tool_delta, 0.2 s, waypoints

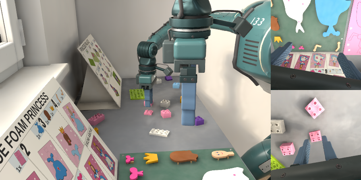R 36 411 1048, 0 100 0, -25 0 -97, 29. L 88 192 474, 0 100 0, -20 0 -98, 110. Base. Camera 461, -1 32 95, 100 4 0

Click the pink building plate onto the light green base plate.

R499500519500500501500 B500500500
